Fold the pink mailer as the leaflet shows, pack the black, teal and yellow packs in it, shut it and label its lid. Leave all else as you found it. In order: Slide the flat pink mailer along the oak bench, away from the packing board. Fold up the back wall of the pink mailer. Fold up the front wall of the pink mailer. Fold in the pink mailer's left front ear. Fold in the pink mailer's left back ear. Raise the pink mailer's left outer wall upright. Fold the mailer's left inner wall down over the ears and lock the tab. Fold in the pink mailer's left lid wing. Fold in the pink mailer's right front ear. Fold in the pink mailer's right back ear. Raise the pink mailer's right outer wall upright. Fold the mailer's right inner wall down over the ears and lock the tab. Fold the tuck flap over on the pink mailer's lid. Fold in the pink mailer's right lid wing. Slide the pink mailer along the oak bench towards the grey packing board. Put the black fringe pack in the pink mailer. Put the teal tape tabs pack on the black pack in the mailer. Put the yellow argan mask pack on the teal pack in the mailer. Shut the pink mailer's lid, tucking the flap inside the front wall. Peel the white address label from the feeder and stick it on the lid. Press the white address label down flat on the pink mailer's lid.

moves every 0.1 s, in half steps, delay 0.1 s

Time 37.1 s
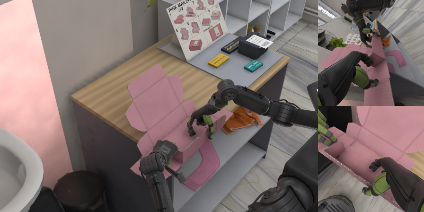C541 R537788532504593462415523548064t515506624i524587625m506583624r490540566l478539560e621776548 L502783497494593536455530416051t515487625i524421625m506420626r490460566l479461560e512774396

Rm497527501 L548494541483486482500m500499500
L554494532479488485500i500498500m501501499
Rm498528500 L543496520482492490500
Rt500501500 L520500511i500498500
hold
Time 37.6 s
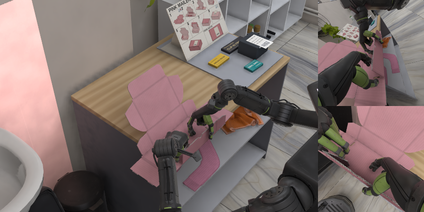C541 R537788532504592462415523548065t515506624i524587625m506584624r490540566l478539560e621776548 L514782503503597523466523409052t515487625i523420625m507420625r490460566l479461560e510773405

Rt499502500m497528500 Li501499500
Li501499500
Rm497528500
hold
Rm497528500 L495504503
L493506505
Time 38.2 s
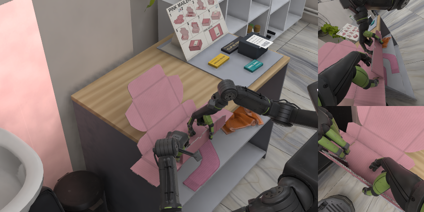C541 R537788532504592462415523548065t515506624i524587625m506584624r490540566l478539560e621776548 L514782503503597523466523409052t515487625i524419625m507420625r490460566l479461560e510773405

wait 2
Li500501501
hold
L491502502
L463506492506496501500i500502500
L433508479514490501500
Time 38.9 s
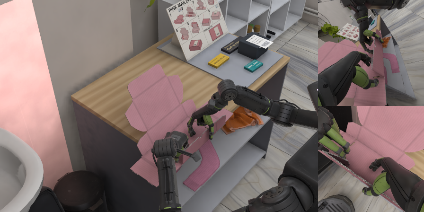C541 R537788532504592462415523548065t515506624i524587625m506585623r490540566l478539560e621776548 L512783503502597524466523409053t515487625i524419626m507420625r490460566l479461560e510773405

L419510470515486497500i500502499
L421508470511484494500i500500499
L432506473503480486500
L442504475497476477500i500499500
L448500476494474472500
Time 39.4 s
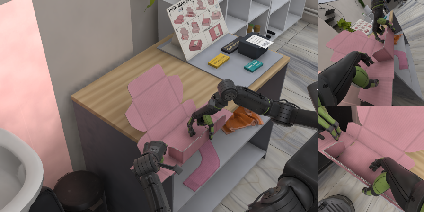C541 R537788532504592462415523548065t515506624i524587625m506585623r490540566l478539560e621776548 L491784494506594533486533407052t515487625i524420625m507420625r490460566l479461560e512773394

L451502479494474472500
L453502490493474474500
L454504504491474474500
L456504521492474472500
Rm498528501 L458504534494474472500
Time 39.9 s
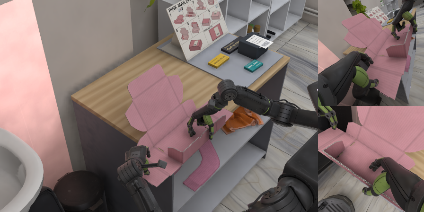C541 R537788532504592462415523548065t515506624i524587625m506585623r490540566l478539560e621776548 L481785491521593531514528405052t515487625i524420625m507420625r490460566l479461560e511772394

L459504538493474474500
L461504537493474474500
L461504538493474474500
L466506542493476474500
L494506554494482482500
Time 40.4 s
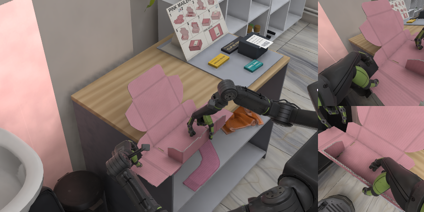C541 R537788532504592462416523548065t515506624i524587625m506584623r490540566l478539560e621776548 L470785501539586534545514412052t515487625i524420625m507420625r490460566l479461560e508770410

Rt500503501 L524508559498490491500
L537502529502504509500
L536498487505514524500
Rt500502500m497528501 L534492468508518530500e505506440
L538496467508522530500
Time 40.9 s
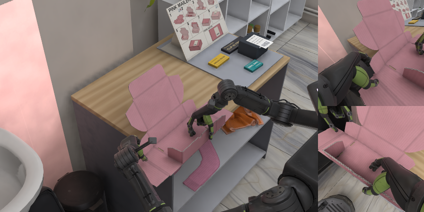C541 R537788532504592462415523548064t515507625i524587625m506584623r490540566l478539560e621776548 L477785505533588534541519411053t515487625i524419625m507420625r490460566l479461560e509772410

L543498473508522530500
L546500479510520531500
L545502491507520532500i500502500
L544502504505520532500
Rt500501499 L542500515503520531500
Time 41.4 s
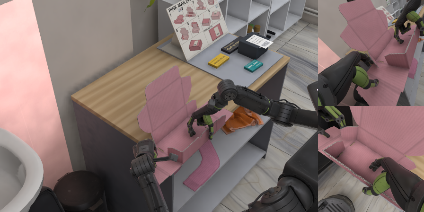C541 R537788532504592462415523548064t515507625i524587625m506584623r490540566l478539560e621776548 L489785499510593536513535407052t515487625i524420625m507420625r490460566l479461560e512774395

L540498525501520531500i500501500
L533498538501518531500
L526496549503518531500
L513494560500518529500
L499494567495516521500i500499500
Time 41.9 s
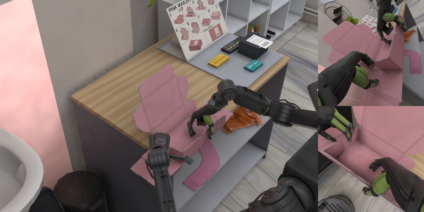C541 R537788532504592462415523548064t515507624i524587625m506584623r490540566l478539560e621776548 L497784508490592538488537408051t515487625i523421625m507420625r490460566l479461560e511775399

Rt500500501 L483496566493512513500
L473498559494508507500m500499501
L480500536
hold
Rt500503500 L497502503m499499500
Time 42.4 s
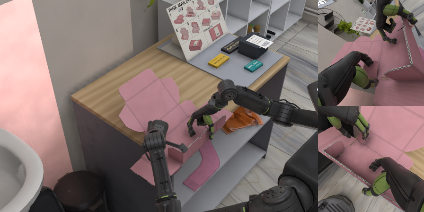C541 R537788532504592462415523548066t515505624i524587625m506584623r490540566l478539560e621776548 L493783521485592535478532408052t515487625i523420625m507420626r490460566l479461560e510773416

hold
hold
L509500461500494492500t500506500i500494500m500493500
L517498422500488484500t500518500i500481500m500478499
L510496418497484477500t500524499i500472498m500474500
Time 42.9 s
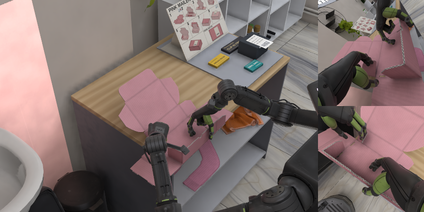C541 R537788532504592462415523548065t515506624i524587625m506584623r490540566l478539560e621776548 L494782515488593535482533407059t515490625i523417625m506416626r490460566l479461560e510773412

L497496438494484470500t500519498i500480498m500482500
L486496450495486468500i500492498
L481496457495486468500i500501500
L480494461492486470500
L479494465492486470500
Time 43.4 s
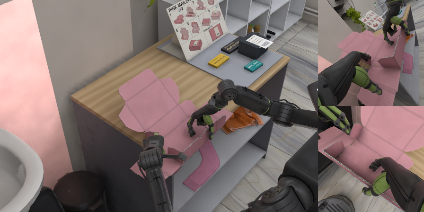C541 R537788532504592462415523548065t515506624i524587625m506584623r490540566l478539560e621776548 L493780497510594531506531405096t515513623i523394624m506393626r490460566l479461560e510771395

L470500477497486469500
L461504493501484467500
L456506503503484470500
Rt499502501m497528501 L456506505503486470500
L456508503503486470500
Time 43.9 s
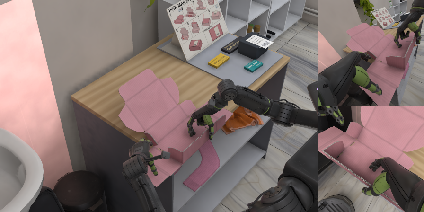C541 R537788532504592462415523548065t515506624i524587625m506584623r490540566l478539560e621776548 L486781494530589534526527407096t515513623i524394624m506393626r490460566l479461560e510771395

L455508500503484470500
L455510500501484467500
Rt500500499i500498500m499515503 L455510500501486467500
Rt501505500i500496500m500501502r500501499l501500499 L457510501503486470500
Rt501511500i500493500m500496501r500500497l501500497 L457512501503484470500
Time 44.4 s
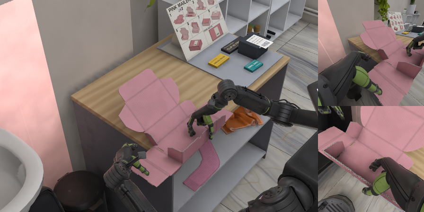C541 R537788532504592462416523548065t515505624i524586625m506584623r490540566l478539560e621776548 L474782493550576542545519413096t515513623i524394624m506393626r490460566l479461560e510772400

Rt500510500i500495500 L458514497503484470500
Rt499507500i500499500m499499502r500500497l501500497 L461514493503484470500
Rt499503500i500502500m499500502r500500497l501500497 L461516491503484470500
Rt499501500i500503500m499501502r500500497 L463518492503486470500
Rt499501500r500501498l500501499 L466524495503486470500
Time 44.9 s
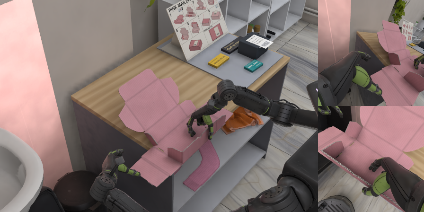C541 R536789533504593462416523548062t516505624i524582625m507581622r490540561l479539555e621776548 L464785491562558553561506421096t515513623i524394624m506393626r490460566l479461560e509772405

Rt499501501i500502500m499503503 L470530495507484469500
Rr500501501l500501501 L480546500510486472500
Rt499502501r500500502l500500502 L487556501514488474500
Ri500501500r500500502 L495540503510492484500
Rt499504500m499504503r500500502l500499502 L500514502
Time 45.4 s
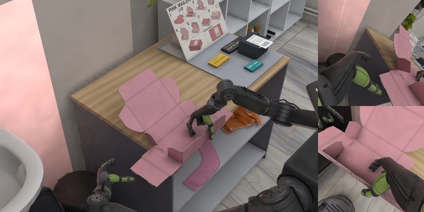C541 R536789533504592462416524548067t516500624i524585625m508581622r490541562l479540556e621776548 L458796490568535565571495429096t515513623i524394624m506393626r490460566l479461560e510775412

hold
Rr500500501
Rt499503501r500500501l500500501
hold
Ri500501500 L500498500
L502496500
Rt499507501i500499501m499503503 L502496500
Rt499512500i500496500m499501502r500500498l501501498
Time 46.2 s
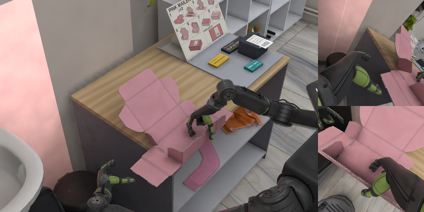C541 R536789533504592462416524548069t516500624i524586625m508581622r490541564l478539558e621776548 L458796490567534566571495430096t515513623i524394624m506393626r490460566l479461560e511775412

Rt500515500i500495500m499499502r500500497
Rt500514500l501501498
Rt499506501i499500500m499500503r500500497l500500498 L505508505500500498500
Rt499503501i500502500m499501503l500500498 L513526513503500497500
Rt499501501i500503500m499502503r499501498l500500498 L523532526503500495500
